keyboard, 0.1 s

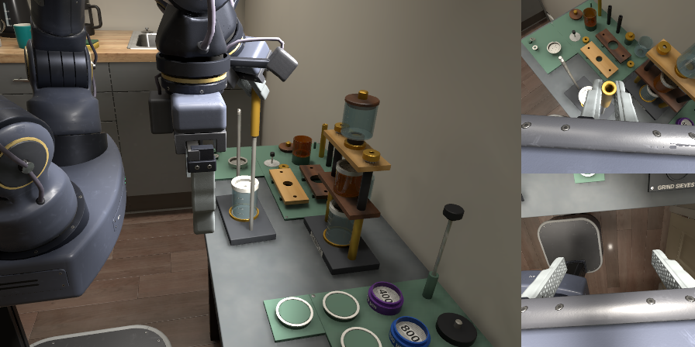R -61 231 385, 0 100 0, 22 0 -97, 110. L 1 196 669, 39 71 59, 84 0 -55, 15. Base. Camera 503, 2 47 88, 100 -4 0

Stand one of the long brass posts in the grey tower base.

L> f16 x15
